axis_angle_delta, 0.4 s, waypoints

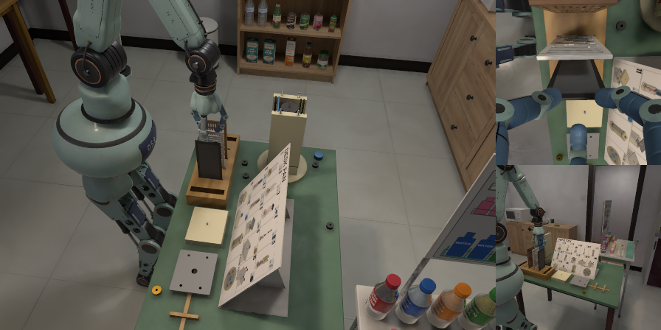R 318 -54 271, 1 0 -100, 86 -50 1, 38, tips 0 -27 147, 23 13 147, -24 14 147. Base. Camera 542 -928 1041, -8 69 -72, 99 14 3

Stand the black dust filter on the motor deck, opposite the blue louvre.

position: -0.2 -0.6 -4.1; rotation: 0.03 0.32 0.95 2.0; gripper: 3.8; thumb: 0.0 0.0 0.0; index: 0.0 0.0 0.0; middle: 0.0 0.0 0.0
base: 0.0 0.0 0.0
